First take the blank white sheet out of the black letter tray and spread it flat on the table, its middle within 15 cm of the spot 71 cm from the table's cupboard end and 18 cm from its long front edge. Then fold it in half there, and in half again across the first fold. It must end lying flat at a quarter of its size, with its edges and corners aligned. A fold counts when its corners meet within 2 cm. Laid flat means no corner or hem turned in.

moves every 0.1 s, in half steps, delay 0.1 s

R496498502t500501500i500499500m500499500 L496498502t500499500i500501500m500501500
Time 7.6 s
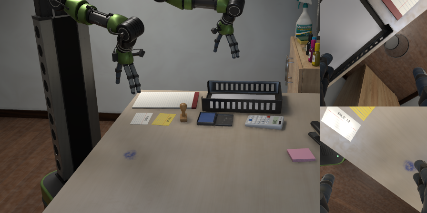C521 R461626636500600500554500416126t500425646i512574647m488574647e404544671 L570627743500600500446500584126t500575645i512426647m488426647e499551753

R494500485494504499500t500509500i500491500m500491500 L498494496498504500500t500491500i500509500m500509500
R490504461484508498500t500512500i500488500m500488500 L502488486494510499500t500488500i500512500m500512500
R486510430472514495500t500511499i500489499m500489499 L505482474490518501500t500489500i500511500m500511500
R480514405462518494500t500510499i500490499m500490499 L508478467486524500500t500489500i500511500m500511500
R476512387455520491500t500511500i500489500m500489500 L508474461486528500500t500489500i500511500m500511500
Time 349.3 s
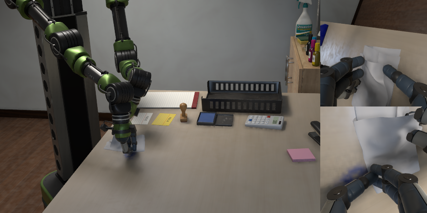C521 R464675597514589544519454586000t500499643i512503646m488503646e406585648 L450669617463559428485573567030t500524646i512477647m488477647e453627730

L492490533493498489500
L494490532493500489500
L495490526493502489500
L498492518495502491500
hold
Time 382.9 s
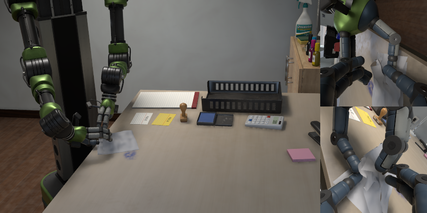C521 R439669607581540543558437448036t500473646i512526646m488526647e373612651 L437663613489546412488588547031t500524646i512477647m488477647e443632740

hold
R500496502498500502500 L500496500
R500494500498500504500 L502492498498500500500
R502492498496500504500 L502490496
R504490496494500501500 L504488496496500500500
R505492494492498499500 L504490496
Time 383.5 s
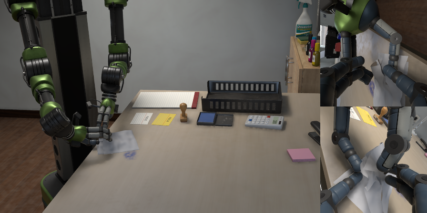C521 R439669607580541543559438449036t500473646i512526646m488526647e373612652 L437662612489545411488588546031t500524646i512477647m488477647e444632740

R507496493490498499500 L504492496
R509498491488496499500 L502494498498500500500
R511500489486494498500
R515500492484492498500
R517502492482490498500
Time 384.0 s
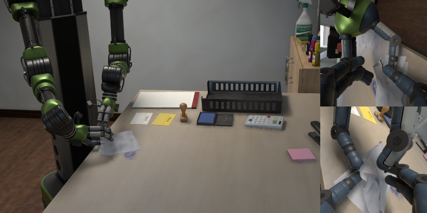C521 R441668605580544542560433455036t500473646i512526646m488526647e374612651 L437661611489543411489589545031t500524646i512477647m488477647e444632739

R519502496482486496500
R520502498482482496500
R520500502482484496500
R518498504482488496500
R513498506484494498500
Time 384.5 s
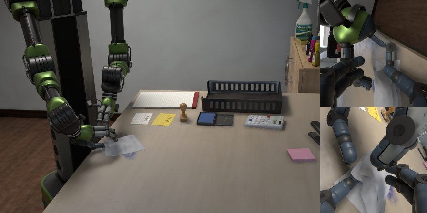C521 R445669603576547544562427471036t500473646i512526646m488526647e378609650 L437661611489543411489589545031t500524646i512477647m488477647e444632739

R509498505
R504498502494500499500
R502498502
hold
hold
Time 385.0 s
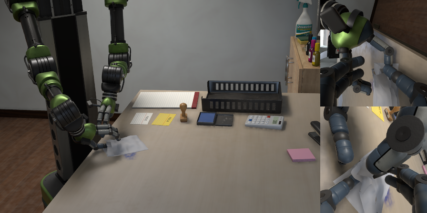C521 R447669603576549543562424478036t500473646i512526646m488526647e378611652 L437661611489543411489589545031t500524646i512477647m488477647e444632739

hold
L503498512502498498500
R500496502 L504500521504494496500
R500494502 L507502527508490497500
R500490502 L509504525509488495500
R500488500 L514504522511486495500
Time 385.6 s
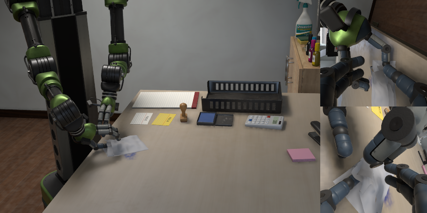C521 R447669603576549543562424478036t500473646i512526646m488526647e378611652 L438661614492546411489588546031t500524646i512477647m488477647e443632741

R500486500 L514506518511484495500
R500484498 L519510514513482495500
R502482496 L521514508515480496500
R503482494 L525520507515476496500
R503482494 L526520503515474496500
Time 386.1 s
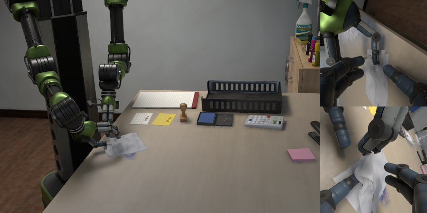C521 R447666603576549542562424478036t500473646i512526646m488526647e378611652 L442663617504553416485584552031t500524646i512477647m488477647e443632741

R502484496 L520516504
R502486496 L510506503506490497500
R502490498
R502492500 L500498502
hold
